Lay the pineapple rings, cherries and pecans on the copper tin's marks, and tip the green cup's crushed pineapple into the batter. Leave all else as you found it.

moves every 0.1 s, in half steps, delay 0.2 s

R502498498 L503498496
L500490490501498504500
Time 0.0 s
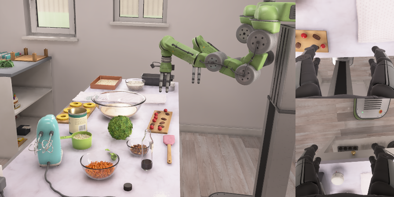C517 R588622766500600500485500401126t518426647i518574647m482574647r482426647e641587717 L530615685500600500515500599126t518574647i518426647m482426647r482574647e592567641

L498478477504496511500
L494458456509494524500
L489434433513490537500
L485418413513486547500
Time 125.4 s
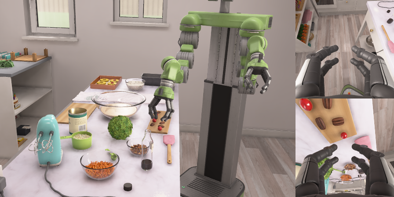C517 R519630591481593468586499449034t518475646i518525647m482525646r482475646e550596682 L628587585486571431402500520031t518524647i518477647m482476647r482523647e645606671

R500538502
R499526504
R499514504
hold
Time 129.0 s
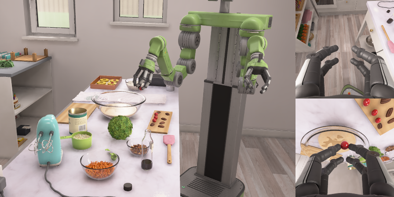C517 R489606659459586470551494414016t518484647i518516647m482510645r482490645e545611717 L628587585486571431402500520031t518524647i518477647m482476647r482523647e645606671

R443514632500540502500
R441518631500542500500
R441520631502544498500
R441522631502544498500
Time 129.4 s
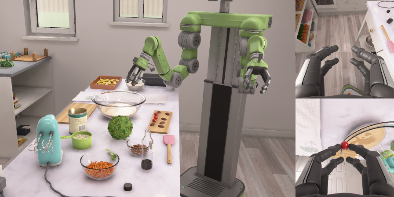C517 R478608686452585480526492404016t518484647i518516647m482510645r482490645e544615730 L628587585486571431402500520031t518524647i518477647m482476647r482523647e645606671

R443522632502544498500
R443520632502544498500
R442520629503544496500
R442520629503542495500
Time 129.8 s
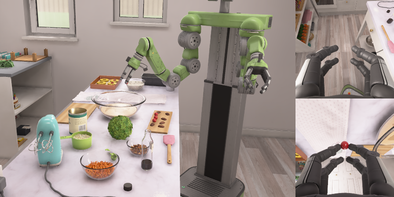C517 R466613713450586496495493400016t518484647i518516647m482510645r482490645e542617738 L628587585486571431402500520031t518524647i518477647m482476647r482523647e645606671

R441520631501542494500
R441520631501542494500
R441520631502540492500
R443518632502538492500
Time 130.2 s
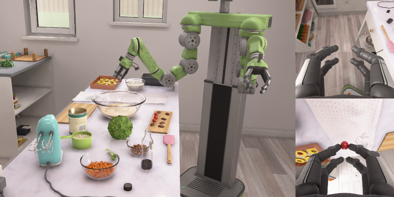C517 R454617741455588511466494406016t518484647i518516647m482510645r482490645e534617744 L628587585486571431402500520031t518524647i518477647m482476647r482523647e645606671

R443518633502538492500
R443518632500536492500
R447518624500534492500
R452514611500528492500
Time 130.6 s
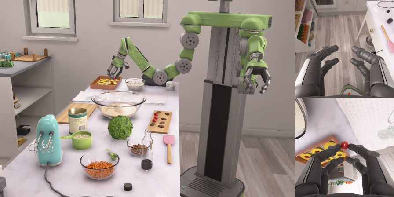C517 R442621768465591521442497419016t518484647i518516647m482510645r482490645e522614753 L627586585486571431402500520031t518524647i518477647m482476647r482523647e645606671

R465510583501520496500
R479504555500514498500
R493502527
R500498510
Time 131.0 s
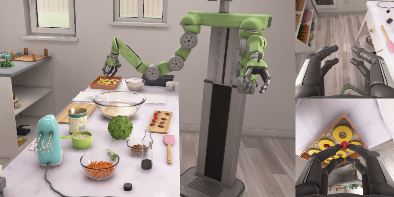C517 R434624786474593525430499429016t518484647i518516647m482510645r482490645e513610760 L627586586486571431402500520031t518524647i518477647m482476647r482523647e645606671

hold
hold
hold
hold
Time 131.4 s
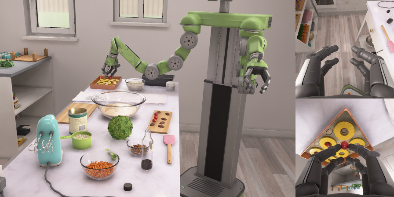C517 R434624787474593526429499429016t518484647i518516647m482510645r482490645e513610761 L627586585486571431402500520031t518524647i518477647m482476647r482523647e645606671

hold
R504498499t500504498i500495499
hold
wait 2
R502508500
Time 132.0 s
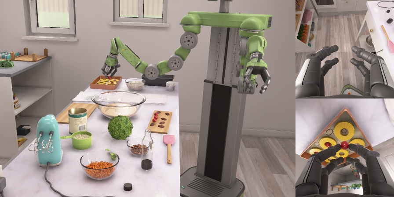C517 R434624787474593526429499429016t518485646i518517647m482510645r482490645e513610761 L627586585486571431402500520031t518524647i518477647m482476647r482523647e645606671

R502520498502500500500
R502536498
R502546498
R502546500
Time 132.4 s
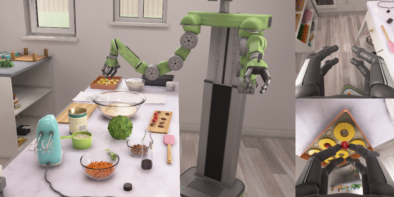C517 R434627787473593526429500429016t518485646i518517647m482510645r482490645e514612760 L627586585486571431402500520031t518524647i518477647m482476647r482523647e645606671

R504538501
R504526501
R504514501
R502504500
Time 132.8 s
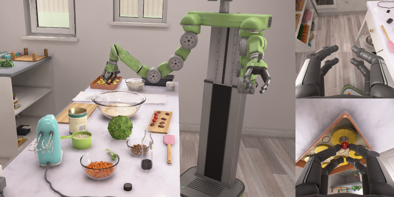C517 R434637787474593527429500429016t518485646i518517647m482510645r482490645e517616760 L627586585486571431402500520031t518524647i518477647m482476647r482523647e645606671

hold
hold
hold
hold
R504498501t500502500i500495499
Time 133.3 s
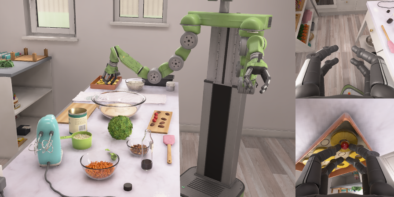C517 R434638787474593527429500429016t518485646i518517647m482510645r482490645e517616760 L627586585486571431402500520031t518524647i518477647m482476647r482523647e645606671

R504500501t500501500i500498500
Rt500499500i500501500m500501500r500499500
Ri500502500m500502500r500498500
R502500500t500498500i500503500m500503500r500497500
R502498500t500498500i500503500m500503500r500497500
R502492500t500494500i500507500m500508501r500492501
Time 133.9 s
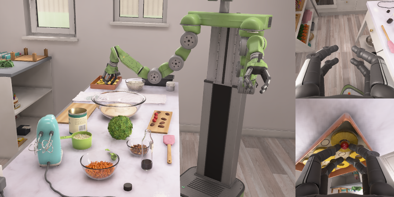C517 R434638787473593527429500429018t518483647i518517647m482511645r482489645e518617760 L627586585486571431402500520031t518524647i518477647m482476647r482523647e645606671

R502480500t500493500i500510500m500511501r500489501
R507460493i500506499m500510501r500490501
R514444482502498502500i500502499
R528442461503494505500
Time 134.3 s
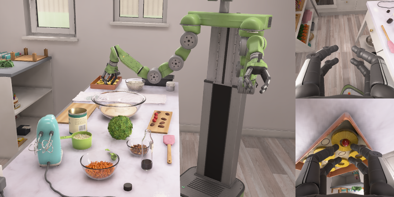C517 R434636787474593527429500429032t518477647i518525647m482520646r482480646e517615760 L627586585486571431402501520031t518524647i518477647m482476647r482523647e645606671

R545450436502490509500
R561464410502488511500m500501500r500499500
R570476394504484511500
R575484388504482511500
